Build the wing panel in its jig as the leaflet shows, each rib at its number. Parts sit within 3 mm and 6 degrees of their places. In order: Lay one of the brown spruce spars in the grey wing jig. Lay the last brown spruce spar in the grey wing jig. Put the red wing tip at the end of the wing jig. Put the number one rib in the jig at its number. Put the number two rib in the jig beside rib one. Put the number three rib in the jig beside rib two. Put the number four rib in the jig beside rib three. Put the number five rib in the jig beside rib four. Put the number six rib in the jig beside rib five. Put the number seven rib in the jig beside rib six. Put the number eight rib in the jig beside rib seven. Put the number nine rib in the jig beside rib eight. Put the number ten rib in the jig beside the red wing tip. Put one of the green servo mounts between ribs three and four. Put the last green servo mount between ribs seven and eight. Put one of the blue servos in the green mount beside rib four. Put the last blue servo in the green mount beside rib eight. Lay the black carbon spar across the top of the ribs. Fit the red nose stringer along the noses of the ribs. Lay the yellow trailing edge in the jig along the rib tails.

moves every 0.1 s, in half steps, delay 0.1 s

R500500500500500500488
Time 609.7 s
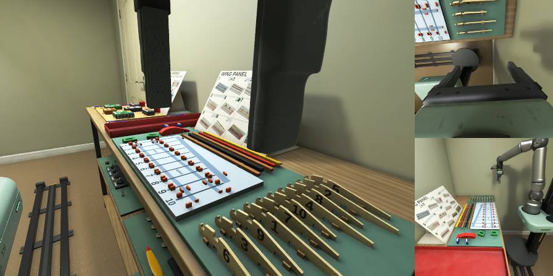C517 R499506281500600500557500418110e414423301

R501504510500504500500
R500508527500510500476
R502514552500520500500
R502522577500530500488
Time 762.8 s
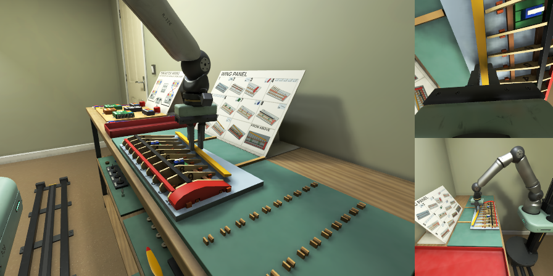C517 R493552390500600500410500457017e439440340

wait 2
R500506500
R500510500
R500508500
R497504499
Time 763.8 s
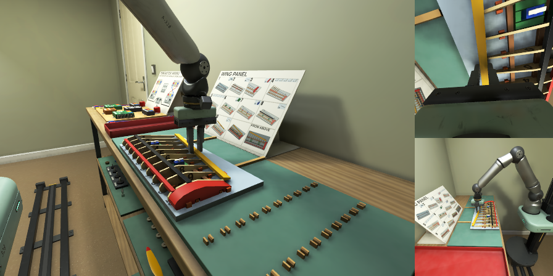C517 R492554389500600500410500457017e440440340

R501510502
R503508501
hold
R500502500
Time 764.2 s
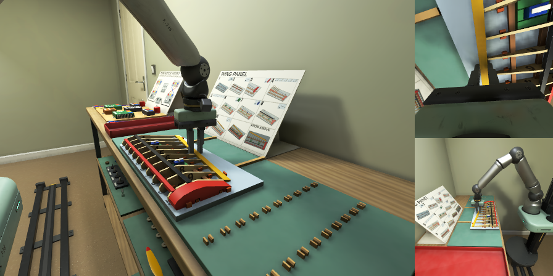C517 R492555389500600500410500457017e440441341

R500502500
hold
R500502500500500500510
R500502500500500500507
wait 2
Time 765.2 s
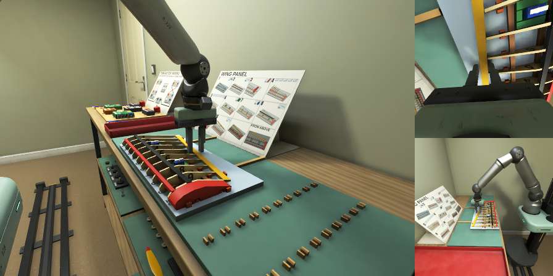C517 R492552389500600500410500457024e439440339

R499424498500498500540
R492414494500500500540
R484412490500500500539
R479424486
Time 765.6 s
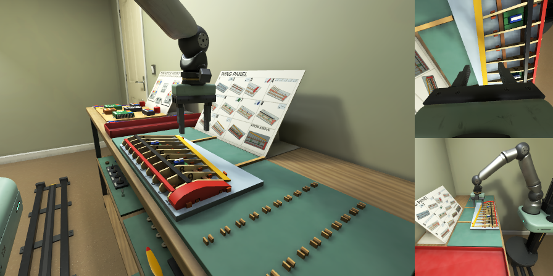C517 R491533388500600500410500456080e432434333

R478444484
R484464488
R487476492
R492486496
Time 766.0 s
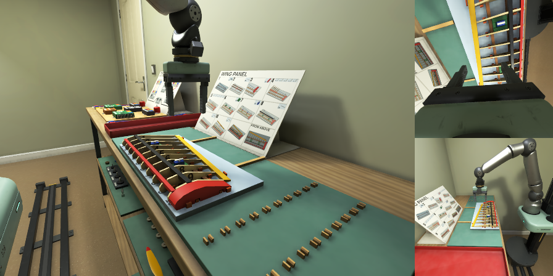C517 R487524385500600500410500456080e425430328

R497494499
R500498500
hold
hold
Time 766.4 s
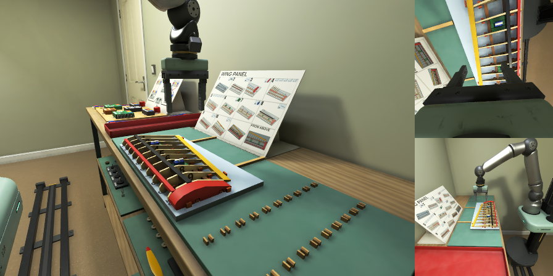C517 R486523385500600500410500456080e425430328

hold
hold
hold
hold
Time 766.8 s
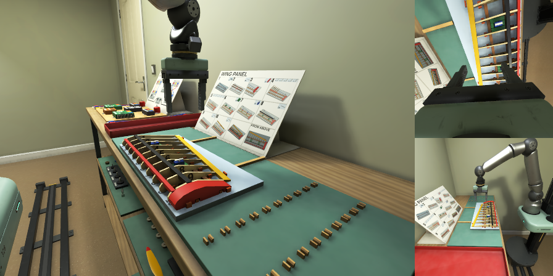C517 R486523385500600500410500456080e425430328

hold
hold
hold
hold
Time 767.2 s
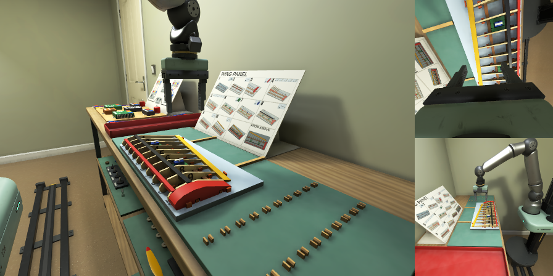C517 R486523385500600500410500456080e425430328

done
